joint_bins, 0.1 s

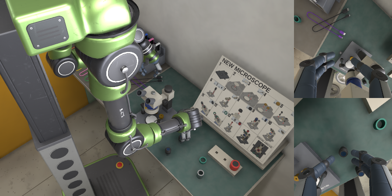R joints -8 -4 74 43 -60 95, 421 -109 801, 1 0 -100, -27 -96 0, 40, tips 0 -29 146, 12 28 147, -12 28 147. L joints 6 -16 110 33 -70 122, 402 198 940, 0 0 -100, 68 -73 0, 39, tips 0 29 146, 12 -28 147, -12 -28 147. Torso joints 809. Base. Camera -59 -692 1991, 28 56 -78, 89 -45 0

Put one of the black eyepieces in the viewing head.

128 130 121 130 131 124 81 128 128 128 128 128 128 128 128 128 128 128 128 128 128 128 80 128 128 128 128 128 128 128 128 128 128 128 128 128
